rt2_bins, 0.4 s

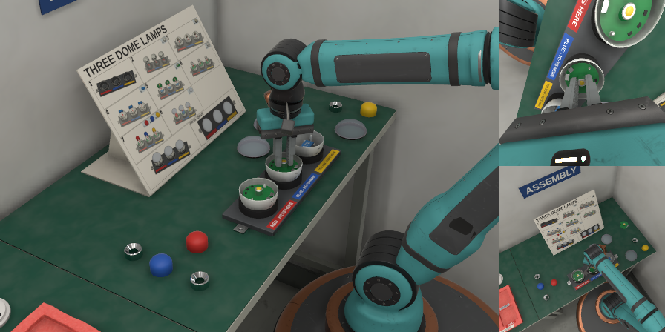R 295 109 862, 0 0 -100, 46 89 -1, 15. Camera -503 890 1612, 63 -54 -57, -65 -76 0

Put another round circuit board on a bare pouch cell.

0 128 128 127 128 128 126 234
